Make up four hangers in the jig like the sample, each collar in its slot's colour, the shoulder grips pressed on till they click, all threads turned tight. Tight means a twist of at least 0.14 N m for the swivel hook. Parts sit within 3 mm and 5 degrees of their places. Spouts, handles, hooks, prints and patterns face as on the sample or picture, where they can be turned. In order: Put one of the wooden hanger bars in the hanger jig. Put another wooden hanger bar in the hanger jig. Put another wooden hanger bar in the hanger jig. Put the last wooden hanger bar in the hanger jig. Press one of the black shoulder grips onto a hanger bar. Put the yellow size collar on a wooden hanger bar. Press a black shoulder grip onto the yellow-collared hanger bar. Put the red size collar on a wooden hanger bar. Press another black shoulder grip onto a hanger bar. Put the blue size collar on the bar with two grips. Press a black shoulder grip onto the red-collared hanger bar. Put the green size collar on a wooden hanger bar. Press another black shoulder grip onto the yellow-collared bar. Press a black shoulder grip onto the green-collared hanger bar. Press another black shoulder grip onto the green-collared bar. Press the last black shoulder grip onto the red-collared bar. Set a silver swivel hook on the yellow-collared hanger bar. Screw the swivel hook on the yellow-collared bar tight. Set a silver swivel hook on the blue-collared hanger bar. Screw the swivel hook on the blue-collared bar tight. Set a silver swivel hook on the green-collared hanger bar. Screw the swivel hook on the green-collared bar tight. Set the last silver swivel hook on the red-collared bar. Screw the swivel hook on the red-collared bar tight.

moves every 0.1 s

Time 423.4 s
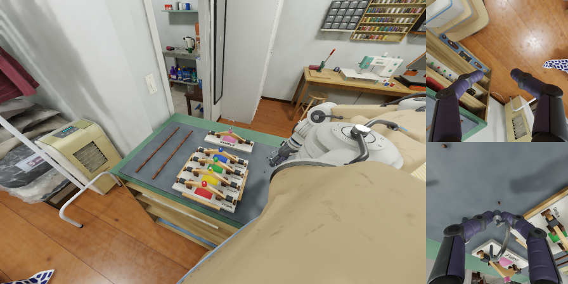C543 R575635357478597508410483459008t500488645i500512646e614540310 L394604240500600499409500458041t500529646i500471646e386519190 E452543

R440478523490521507500
R441480522489520504500
R441481522489520501500
R440482522489521498500
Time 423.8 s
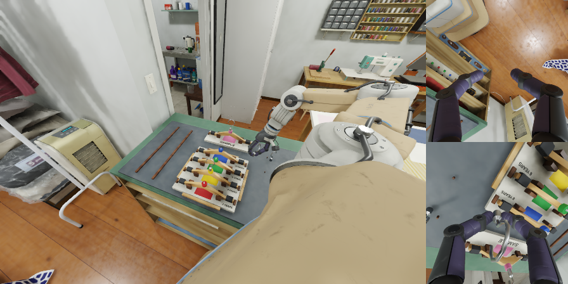C543 R550627366473596501404474489008t500488645i500512646e603540328 L394603240500600500409500458041t500529646i500471646e386518189 E452543

R439483522491522495500
R438484523492522493500
R439487522495521489500e425490540
R442491519498519486500e417486534
